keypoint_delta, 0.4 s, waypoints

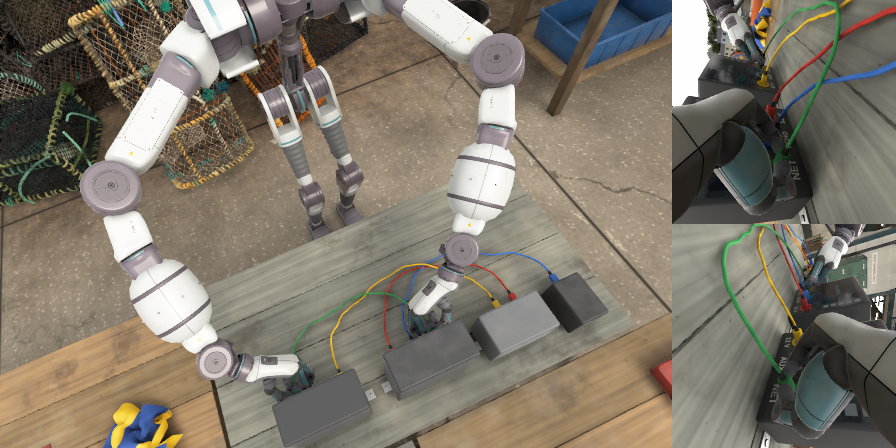R -224 1102 110, 31 75 -58, 92 -8 39, 3, tips 24 41 133, 27 74 135, 9 56 78. L 134 1101 260, 19 75 -63, 92 9 38, 3, tips 24 -41 133, 27 -74 135, 9 -56 78. Base. Camera 1149, -10 87 48, 99 12 0

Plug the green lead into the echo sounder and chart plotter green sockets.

R501500497505499502497500498t500508497i502492496m500500501 L501500497496499498505500502t501492496i501507496m500500500 B500500500
